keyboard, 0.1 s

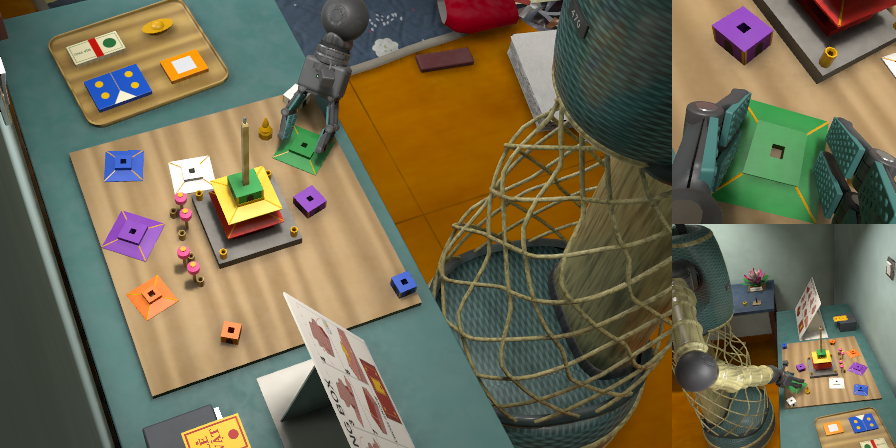R 38 1426 1134, -27 73 -62, -91 0 40, 62. Camera 1478, 6 83 55, 100 -7 0

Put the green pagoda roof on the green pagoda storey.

> s1 x21
